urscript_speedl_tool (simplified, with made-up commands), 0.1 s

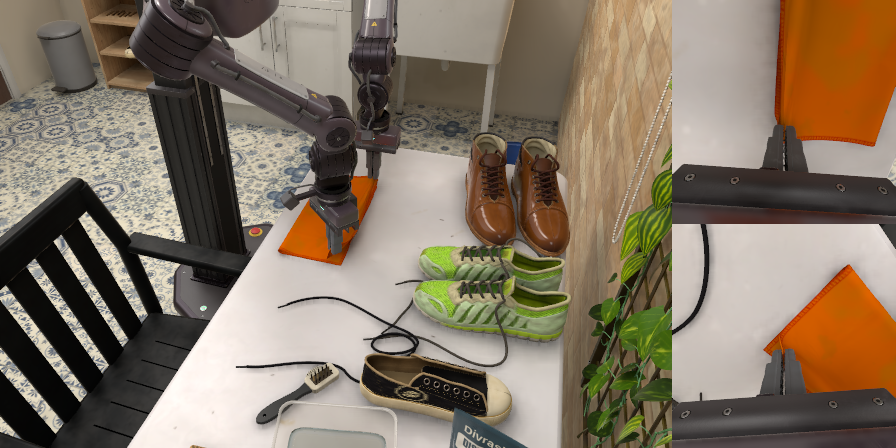R -21 742 846, 0 100 0, -51 0 86, 2. L 70 742 1105, 0 100 0, -95 0 32, 2. Camera 775, -2 63 78, 100 2 0

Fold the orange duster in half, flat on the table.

right: speedl(in_tool([-0.014, -0.013, 0.043, -0.02, 0.02, 0.08]), a=5)
right: rq_move(242)
left: speedl(in_tool([-0.003, -0.021, 0.045, 0.00, 0.00, 0.00]), a=5)
left: rq_move(254)
